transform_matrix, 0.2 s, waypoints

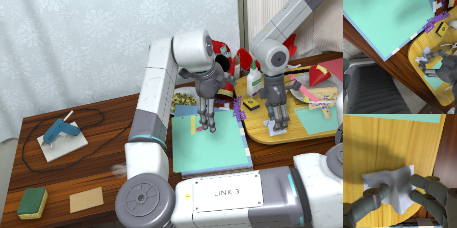R 420 -190 58, -10 9 -99, -75 65 14, 26, tips 0 -22 145, 12 21 146, -12 20 146. L 488 12 258, 0 -37 -93, 0 -93 37, 126, tips 0 75 145, 12 -74 147, -12 -74 147. Camera 24 723 917, 53 -58 -62, -80 -58 -14
right matrix: -0.658 -0.745 -0.105 0.420 -0.753 0.652 0.091 -0.190 0.000 0.139 -0.990 0.058; gripper: 0.026; thumb: 0.000 -0.022 0.145; index: 0.012 0.021 0.146; middle: -0.012 0.020 0.146
left matrix: 1.000 0.000 -0.002 0.488 0.000 -0.928 -0.371 0.012 -0.002 0.371 -0.928 0.258; gripper: 0.126; thumb: 0.000 0.075 0.145; index: 0.012 -0.074 0.147; middle: -0.012 -0.074 0.147

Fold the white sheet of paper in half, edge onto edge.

right matrix: -0.658 -0.745 -0.107 0.421 -0.753 0.651 0.096 -0.190 -0.001 0.144 -0.990 0.058; index: 0.012 0.022 0.146; middle: -0.012 0.021 0.146
left matrix: 1.000 0.000 -0.002 0.488 -0.001 -0.928 -0.372 0.013 -0.002 0.372 -0.928 0.258
